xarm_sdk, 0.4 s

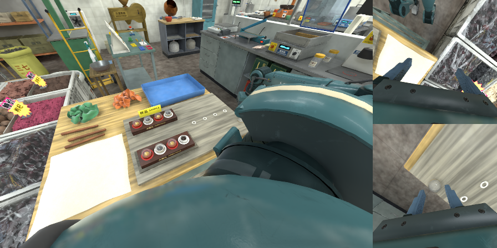R 192 -616 68, -1 0 -100, 80 60 -1, 49. L 337 246 245, 0 0 -100, 0 100 0, 110. Base. Head -47 47. Camera 84 -58 510, 46 -50 -73, -73 -68 0
right.set_servo_cartesian([192.2, -616.2, 68.0, -179.5, -0.2, 126.7])
right.set_gripper_position(381)
left.set_servo_cartesian([336.6, 245.6, 245.2, -180.0, 0.0, -180.0])
left.set_gripper_position(850)
base.move(0.0, 0.0, 0.0)
head.move(-47.1, 47.0)

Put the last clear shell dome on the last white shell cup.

right.set_servo_cartesian([193.3, -617.8, 43.0, -179.4, -0.1, 126.7])
